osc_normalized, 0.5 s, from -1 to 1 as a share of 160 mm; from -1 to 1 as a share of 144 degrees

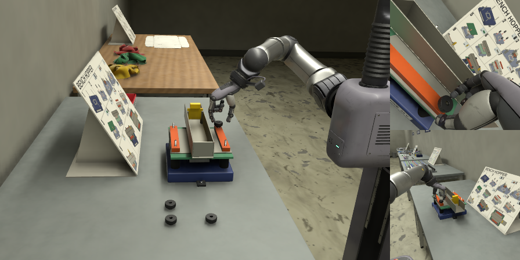R 406 -173 124, -2 1 -100, 100 -3 -2, 20, tips 13 16 105, 13 62 105, 6 36 60, -8 34 53. Base. Camera 617 876 522, -12 -92 -38, -99 11 4

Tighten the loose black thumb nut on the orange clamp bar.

[-0.003, -0.004, 0.001, 0.001, -0.001, 0.412, 0.52, -0.004, 0.007, 0.000, 0.000, 0.000, 0.000, 0.000, -0.001, 0.009, 0.000, 0.001, 0.007, 0.000, 0.000, 0.000]
